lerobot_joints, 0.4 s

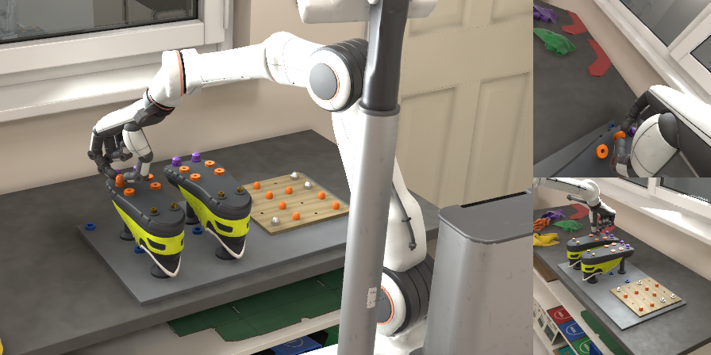R joints -18 18 92 8 40 -39, 678 266 164, 1 1 -100, 82 57 1, 7, tips 24 46 154, 25 85 156, 9 64 89, -14 61 79, -31 59 72. Torso joints 395. Base. Camera -916 758 981, 80 -42 -44, -45 -89 4
{"j1.pos": -18.0, "j2.pos": 17.9, "j3.pos": 92.3, "j4.pos": 8.4, "j5.pos": 40.4, "j6.pos": -39.4, "grip.pos": 5, "thumb_x.pos": 24.1, "thumb_y.pos": 46.1, "thumb_z.pos": 154.1, "index_x.pos": 25.3, "index_y.pos": 84.8, "index_z.pos": 156.3, "middle_x.pos": 9.2, "middle_y.pos": 63.6, "middle_z.pos": 89.4, "ring_x.pos": -14.0, "ring_y.pos": 60.8, "ring_z.pos": 79.4, "little_x.pos": -31.1, "little_y.pos": 59.1, "little_z.pos": 72.3, "t1.pos": 394.6, "forward.pos": 0.0, "left.pos": 0.0, "turn_left.pos": 0.0}

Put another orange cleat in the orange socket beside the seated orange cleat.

{"j1.pos": -15.4, "j2.pos": 15.2, "j3.pos": 92.8, "j4.pos": 8.8, "j5.pos": 43.8, "j6.pos": -43.0, "grip.pos": 9, "thumb_x.pos": 24.1, "thumb_y.pos": 43.0, "thumb_z.pos": 154.3, "index_x.pos": 24.6, "index_y.pos": 90.4, "index_z.pos": 156.2, "middle_x.pos": 9.2, "middle_y.pos": 62.4, "middle_z.pos": 102.7, "ring_x.pos": -14.0, "ring_y.pos": 57.6, "ring_z.pos": 87.4, "little_x.pos": -30.3, "little_y.pos": 56.1, "little_z.pos": 79.2, "t1.pos": 394.7, "forward.pos": 0.0, "left.pos": 0.0, "turn_left.pos": 0.0}
